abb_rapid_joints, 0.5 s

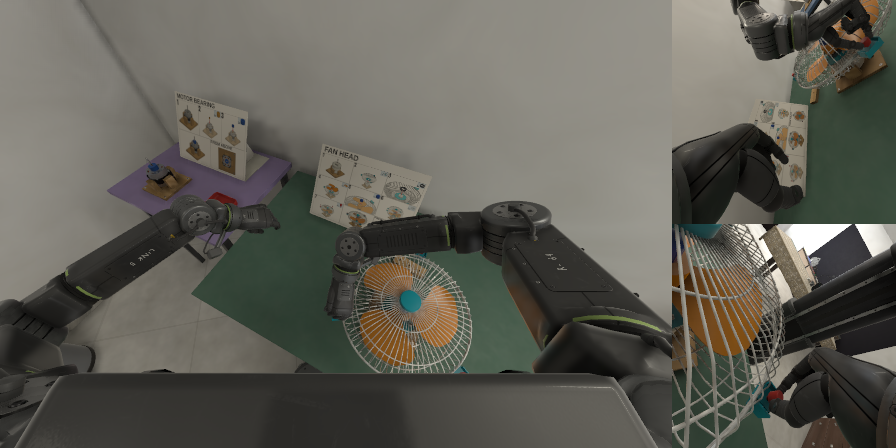R joints 67 23 -107 101 108 -66 -122, 281 1 185, -4 32 -95, -100 -7 2, 2, tips 14 29 104, 13 49 105, 5 38 52, -9 36 47, -19 35 42. L joints 26 59 -42 114 -107 46 135, 477 189 272, 34 -2 -94, -24 96 -11, 18, tips 12 -18 104, 13 -60 105, 5 -37 62, -8 -34 55, -18 -33 50. Torso joints 868. Base. Head 0 54. Camera 126 1 788, 58 0 -81, 0 -100 0
T_ROB_R: MoveAbsJ [66.7,23.1,-106.5,100.8,107.8,-65.9,-121.9], vmax, fine, tool0;
T_ROB_R: g_MoveTo 2.0;
T_ROB_R: Set_thumb [13.9,28.9,103.9];
T_ROB_R: Set_index [13.3,49.1,105.3];
T_ROB_R: Set_middle [5.3,37.9,52.4];
T_ROB_R: Set_ring [-8.5,36.2,47.3];
T_ROB_R: Set_little [-18.8,35.1,42.5];
T_ROB_L: MoveAbsJ [26.3,58.9,-42.0,114.1,-106.7,45.9,135.1], vmax, fine, tool0;
T_ROB_L: g_MoveTo 18.0;
T_ROB_L: Set_thumb [12.4,-17.9,104.2];
T_ROB_L: Set_index [13.1,-60.5,105.2];
T_ROB_L: Set_middle [5.1,-36.6,62.2];
T_ROB_L: Set_ring [-8.4,-34.1,55.2];
T_ROB_L: Set_little [-18.0,-32.8,50.2];
Set_torso [868.3];
Set_base [0.0,0.0,0.0];
Set_head [0.1,54.4];

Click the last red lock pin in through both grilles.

T_ROB_R: MoveAbsJ [66.0,22.8,-106.6,99.8,107.5,-65.9,-122.5], vmax, fine, tool0;
T_ROB_R: g_MoveTo 0.3;
T_ROB_R: Set_thumb [18.4,58.2,89.2];
T_ROB_R: Set_index [19.8,19.5,88.7];
T_ROB_R: Set_middle [5.3,37.9,52.3];
T_ROB_R: Set_ring [-8.6,36.3,47.2];
T_ROB_R: Set_little [-18.6,35.1,42.4];
T_ROB_L: MoveAbsJ [26.4,58.9,-42.0,114.0,-106.6,45.9,135.0], vmax, fine, tool0;
T_ROB_L: g_MoveTo 17.9;
T_ROB_L: Set_thumb [12.2,-18.0,104.2];
T_ROB_L: Set_index [13.1,-60.3,105.1];
T_ROB_L: Set_middle [4.9,-36.9,61.6];
T_ROB_L: Set_ring [-8.4,-34.0,54.9];
T_ROB_L: Set_little [-17.9,-32.8,50.5];
Set_head [0.2,54.4];
